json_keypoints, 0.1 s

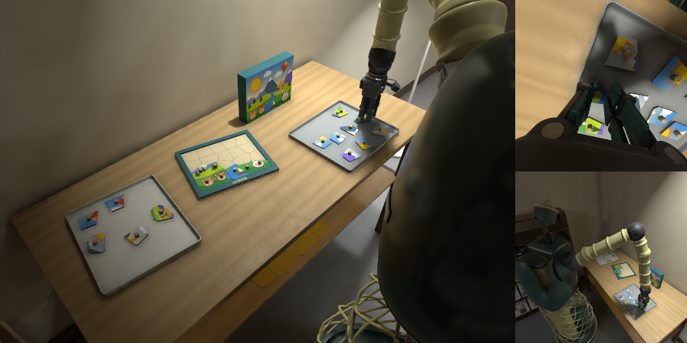R 216 -762 53, 0 0 -100, 40 92 0, 23. Base. Camera 307 462 859, 19 -69 -69, -96 -27 0
{"arm": {"points": [216.2, -762.6, 172.6, 207.4, -781.8, 52.6, 224.3, -742.7, 52.6]}, "base": [0.0, 0.0, 0.000]}

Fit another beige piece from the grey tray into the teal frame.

{"arm": {"points": [216.2, -763.0, 160.6, 207.4, -782.1, 40.6, 224.3, -743.0, 40.6]}, "base": [0.3, 0.0, 0.000]}
